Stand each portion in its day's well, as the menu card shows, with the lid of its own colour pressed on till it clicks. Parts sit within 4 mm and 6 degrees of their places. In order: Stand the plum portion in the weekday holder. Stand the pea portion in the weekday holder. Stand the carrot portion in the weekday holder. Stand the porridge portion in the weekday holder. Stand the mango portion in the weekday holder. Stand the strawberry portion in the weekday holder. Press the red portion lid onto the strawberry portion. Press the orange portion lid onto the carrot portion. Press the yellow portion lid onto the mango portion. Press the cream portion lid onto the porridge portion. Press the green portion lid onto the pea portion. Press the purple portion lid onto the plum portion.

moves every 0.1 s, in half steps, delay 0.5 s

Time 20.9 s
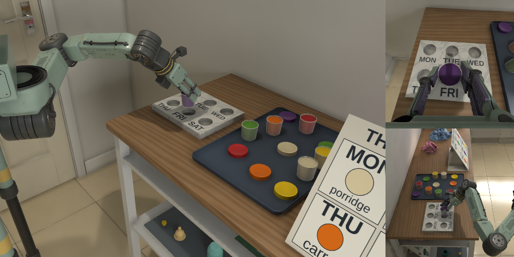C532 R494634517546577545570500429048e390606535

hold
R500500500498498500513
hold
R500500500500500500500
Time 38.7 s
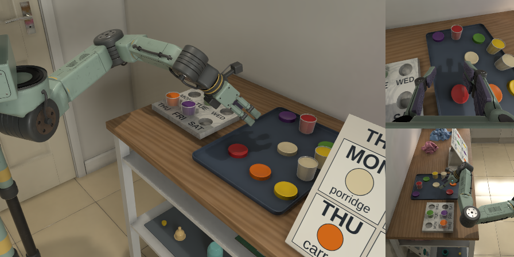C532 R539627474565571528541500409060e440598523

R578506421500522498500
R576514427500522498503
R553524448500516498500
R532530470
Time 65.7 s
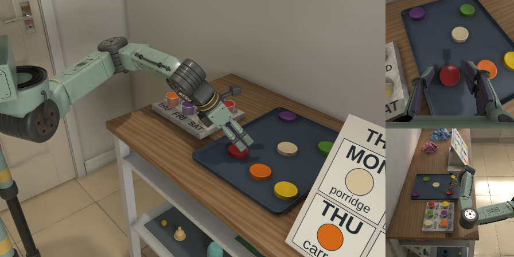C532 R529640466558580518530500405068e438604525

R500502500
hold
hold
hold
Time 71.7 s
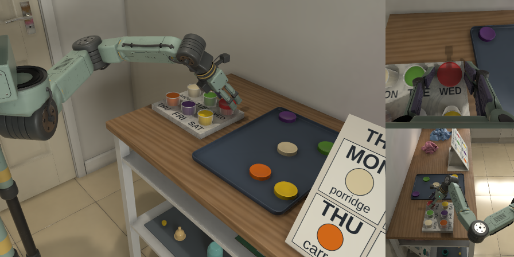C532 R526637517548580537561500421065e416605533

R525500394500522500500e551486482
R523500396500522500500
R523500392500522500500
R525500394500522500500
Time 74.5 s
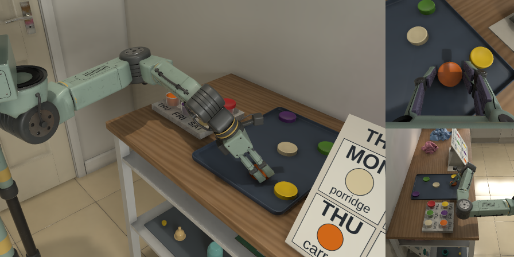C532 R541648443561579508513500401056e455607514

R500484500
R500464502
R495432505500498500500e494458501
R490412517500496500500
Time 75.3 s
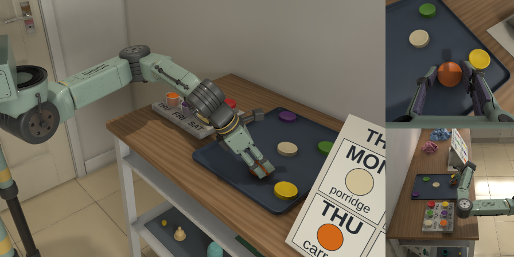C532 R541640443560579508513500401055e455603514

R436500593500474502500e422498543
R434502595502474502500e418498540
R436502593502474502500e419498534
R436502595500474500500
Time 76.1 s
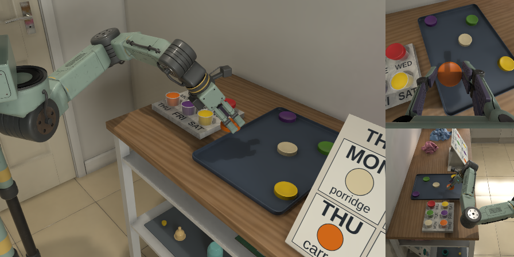C532 R520628474556579524540500408055e429597528

R434502593502474500500e412504507
R436500591502474500500
R436500593500474500500
R436500593500476502500
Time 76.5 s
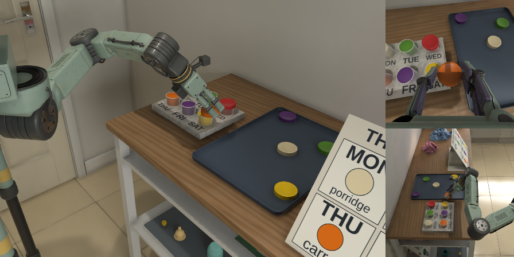C532 R507628494551579533556499417055e411600533

R436506591500476502500
R441510583500476500500
R456518559502482500500
R474524535502490500500
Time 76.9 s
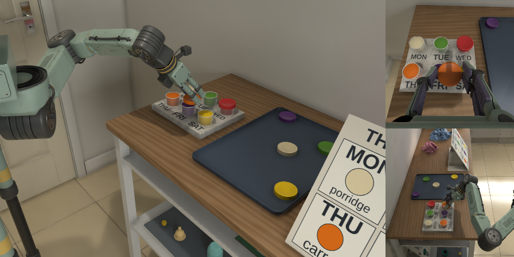C532 R493628514544579542570499429055e393603535

R490518515
hold
hold
hold
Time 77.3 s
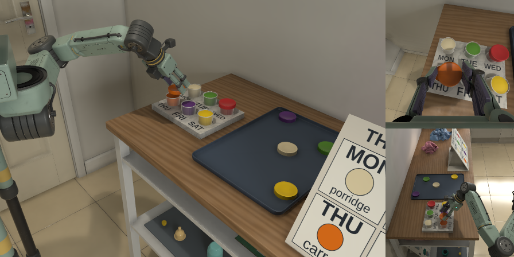C532 R482630530537580548580499440055e379607533

hold
R500512500e500498498
R500524500
R500528500
R500522498
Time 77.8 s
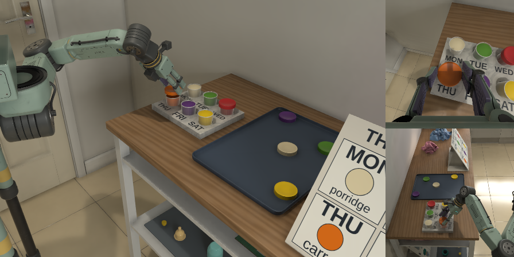C532 R480632532536579549581500442055e377608533

R500512498
R498506500
hold
R500506500
hold
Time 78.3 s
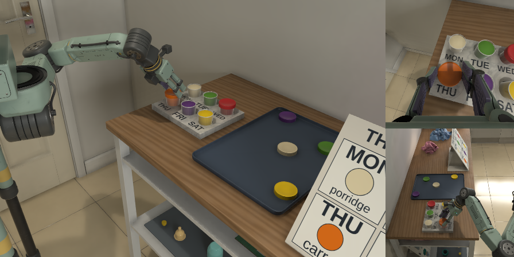C532 R481636532536579549581500442055e377610533

R500512500
R500518500
R500524500
R500528500
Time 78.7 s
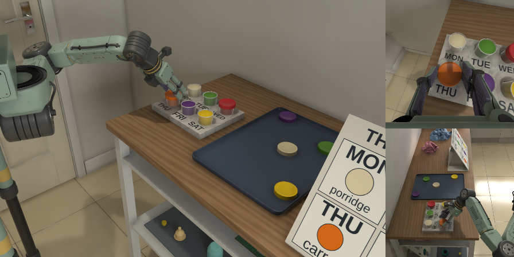C532 R481637532536579550581500442055e376610533

R500520500
R500510500
R500502500
R500494500
hold
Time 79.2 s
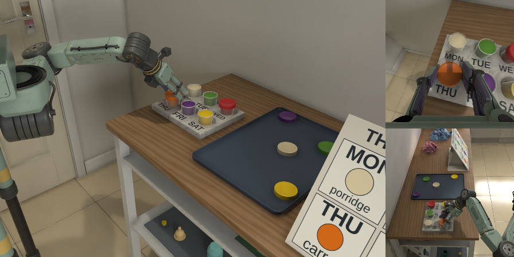C532 R480637532537578551581500442055e376611533

R500500500
R500506500
R500508500
hold
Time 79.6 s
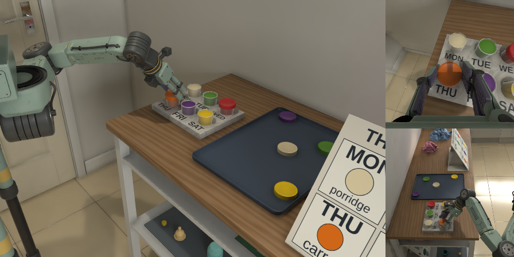C532 R481637532536579549581500441055e376611533

hold
R500502500498498502510
hold
hold
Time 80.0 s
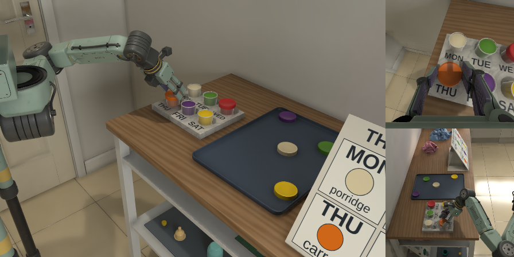C532 R481637532536579550581500442055e376611533

R500498500
hold
hold
hold
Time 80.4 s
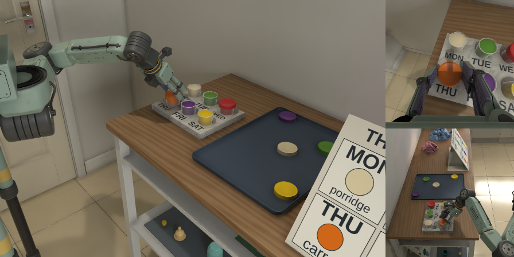C532 R481637532535580549582500442062e377611533

hold
R502484496500502500500
R510468487500506500500
R529462459500516500500
R549468431500524500500
R563480413500530500500e565480510
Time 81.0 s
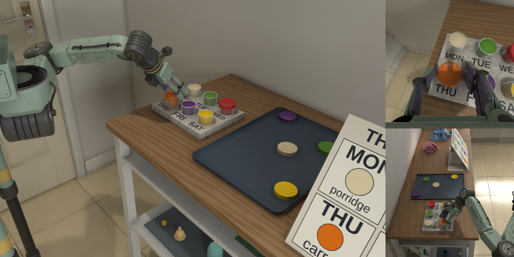C532 R481637532535580549582500442065e377610533

R568494408500532500500e569484509
R568500408500534498500e570490505
R566500407500534498500
R566500405500534500500
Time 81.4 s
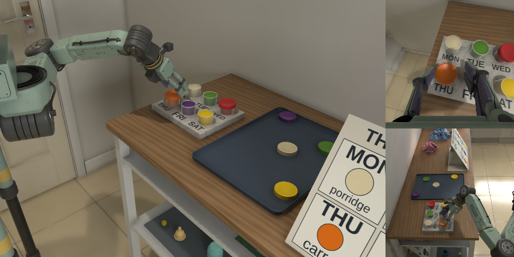C532 R484631527539580546577500436065e383607534

R566502405500532500500
R568502406500534500500
R566500407498534498500
R566498405498534498500e577494483
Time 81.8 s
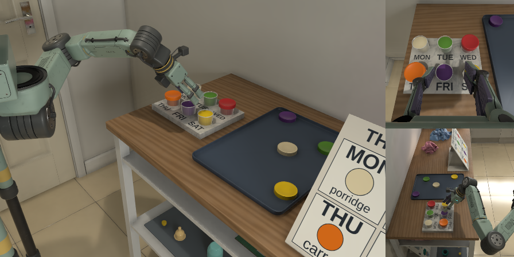C532 R498629507549579537560500420065e399604535

R566500407498532498500
R566500405500534500500
R566500407500534500503
R566500407500534498500
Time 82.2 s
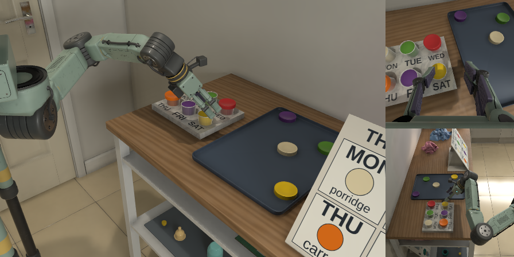C532 R512630488555580525540501408065e416603533

R566500405498534498500e573502465
R566500405498534498500e571500460
R564498409500532498500
R566500407500534498500
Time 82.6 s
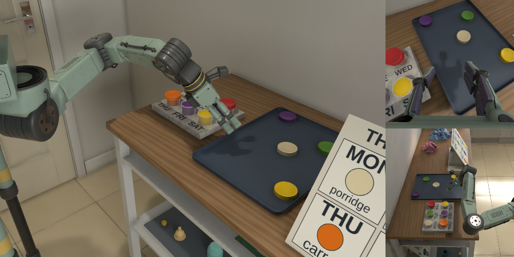C532 R525630468560580511517500402065e433602527

R566506409498534498500
R561522415498530500500
R554540424500526500500
R534548452500518498500e529526473
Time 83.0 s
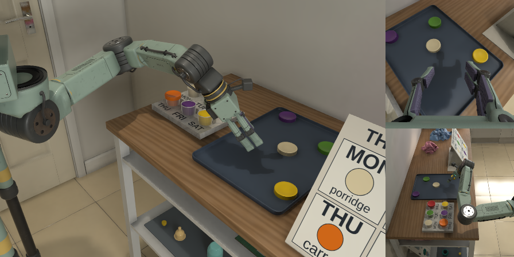C532 R538630448561579496493500400068e449602518

R515542480e507522495
R502524496498502498500e498516504
R500510500e500506500
hold
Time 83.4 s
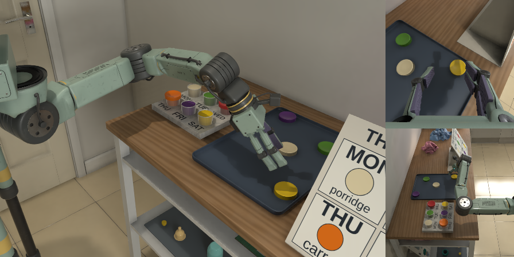C532 R551632429558580482471500404068e462606508

hold
hold
hold
hold
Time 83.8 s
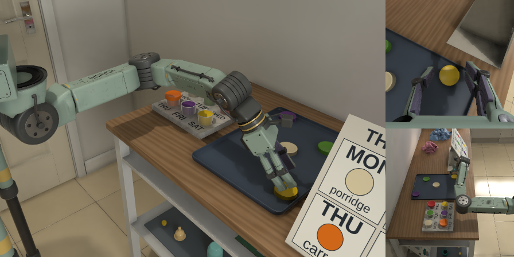C532 R554639425557579479466500406068e463609507

R502516502
R502532502
R502540500
R500536500500500500475
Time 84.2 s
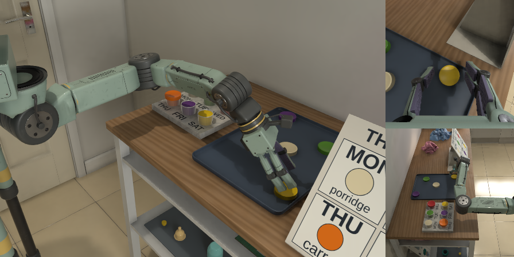C532 R554639425558579479466500406068e463609507

R500522500
R500510502
hold
hold
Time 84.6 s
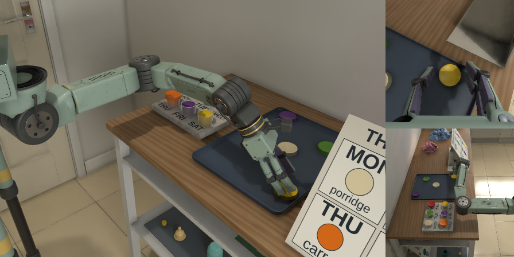C532 R554645425558579479466500406068e463612507

hold
hold
hold
R500482500
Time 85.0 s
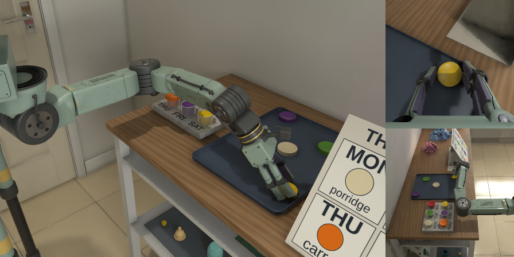C532 R554647425558579479466500406056e462613507

R500460500
R495428507500498500500
R487410521500494500500e494446503
R470418549500482500500e471448525
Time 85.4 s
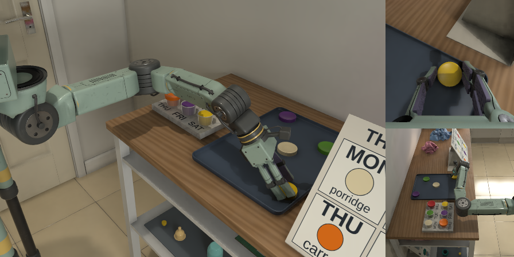C532 R554647425558579479466500406055e462613507

R452448575500472500500e453460539
R442478592500466500500
R439494599500464500500
R437500599500464502500
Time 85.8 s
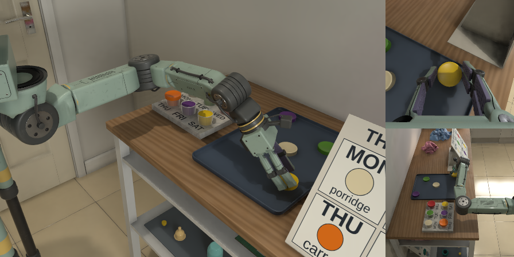C532 R553635427558579480467500405055e462607508

R437502601502462502500
R437502601502462502500e426492541
R435502603500462502500e423490537
R435502601500462502500e423494533
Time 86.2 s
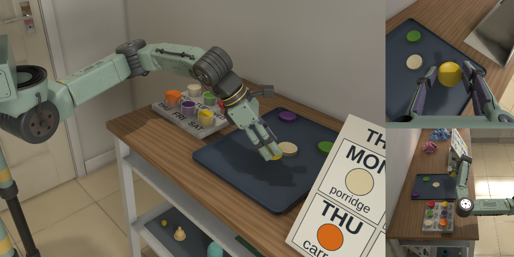C532 R543628444562578493489500401055e450602517

R435502601500462502500e424498529
R437502599502462500500e424498525
R435502603502462500500e423498521
R437506599500462502500e427502517
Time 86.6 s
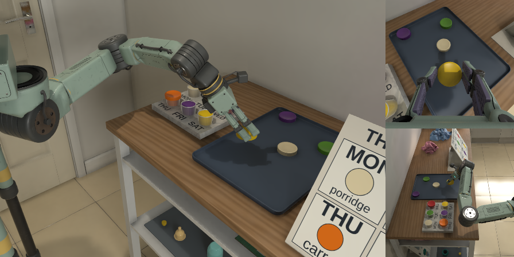C532 R530627465561579509515500401055e435601526

R440512593500464502500e432508514
R455520571500474500500e447510508
R473524541500484500500
R490518517
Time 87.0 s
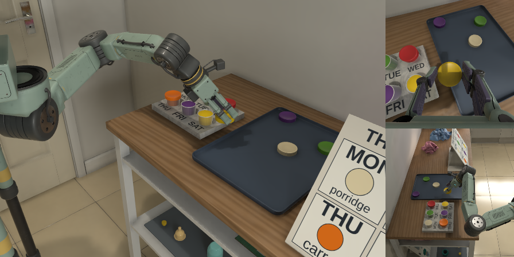C532 R517628486557579525540500408055e419601532

R497508506
hold
hold
hold
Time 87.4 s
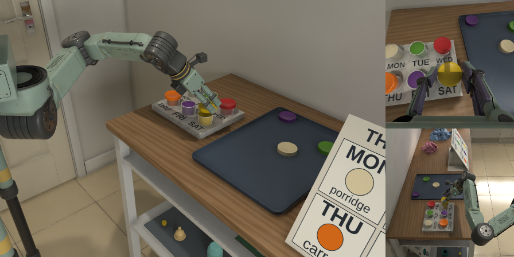C532 R507631501551579534557499418055e407603534

R500512500
R500524500
R500530500
R500524500
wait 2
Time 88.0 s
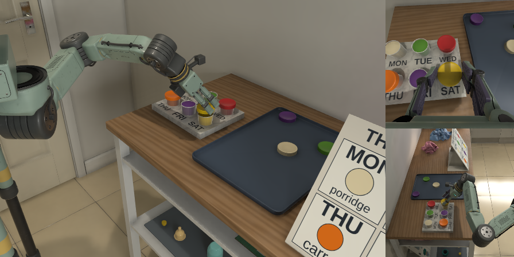C532 R507632501550579535558499418055e407603534

R500506500500500502500
hold
hold
R500512500
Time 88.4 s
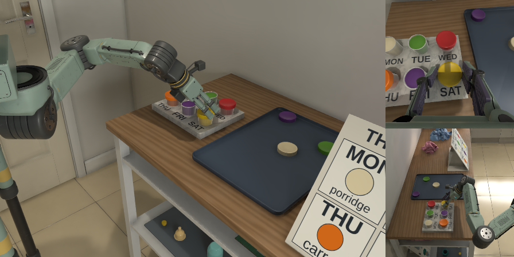C532 R507637501551579535558499418055e406606535

R500518500
R500524500
R500528500
R500520500
R500510500
R500502500
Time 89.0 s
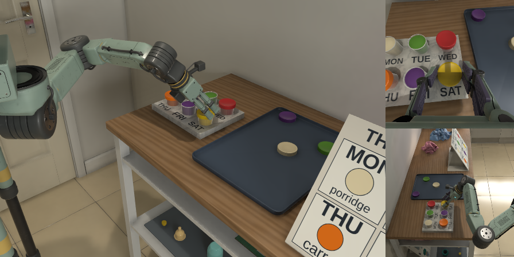C532 R507637501551578536558500418055e406606535

R500494500
hold
R500500500
R500506500
